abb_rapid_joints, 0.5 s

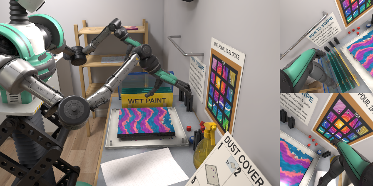R joints 54 18 -40 93 22 -91 39, 591 -78 224, 0 0 -100, 100 0 0, 96, tips 15 -36 106, 21 130 107, 4 130 108, -13 130 105, -31 125 83. L joints 27 51 -3 122 47 -95 26, 476 305 279, 0 0 -100, -100 0 0, 96, tips 15 12 123, 21 -106 124, 4 -106 125, -13 -107 122, -28 -104 102. Torso joints 287. Base. Camera 443 -943 613, 4 92 -39, 100 -5 -2
T_ROB_R: MoveAbsJ [54.2,17.8,-40.4,92.6,21.8,-90.9,39.1], vmax, fine, tool0;
T_ROB_R: g_MoveTo 96.0;
T_ROB_R: Set_thumb [14.7,-36.4,106.4];
T_ROB_R: Set_index [21.0,130.1,107.4];
T_ROB_R: Set_middle [3.8,130.1,107.9];
T_ROB_R: Set_ring [-12.7,130.3,104.6];
T_ROB_R: Set_little [-30.8,125.0,83.4];
T_ROB_L: MoveAbsJ [27.1,50.5,-3.1,122.1,47.3,-94.6,26.1], vmax, fine, tool0;
T_ROB_L: g_MoveTo 96.0;
T_ROB_L: Set_thumb [15.1,12.0,123.1];
T_ROB_L: Set_index [21.1,-105.7,124.2];
T_ROB_L: Set_middle [4.0,-106.2,125.3];
T_ROB_L: Set_ring [-12.5,-106.9,121.5];
T_ROB_L: Set_little [-28.1,-104.4,102.2];
Set_torso [287.2];
Set_base [0.0,0.0,0.0];

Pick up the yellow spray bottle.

T_ROB_R: MoveAbsJ [44.6,22.1,-36.7,100.1,11.7,-84.7,54.8], vmax, fine, tool0;
T_ROB_R: Set_thumb [14.6,-22.5,117.4];
T_ROB_R: Set_index [21.0,118.2,116.3];
T_ROB_R: Set_middle [3.8,115.2,120.0];
T_ROB_R: Set_ring [-12.6,116.2,116.5];
T_ROB_R: Set_little [-27.9,112.8,96.4];
T_ROB_L: MoveAbsJ [27.1,50.5,-3.0,122.1,47.4,-94.7,26.1], vmax, fine, tool0;
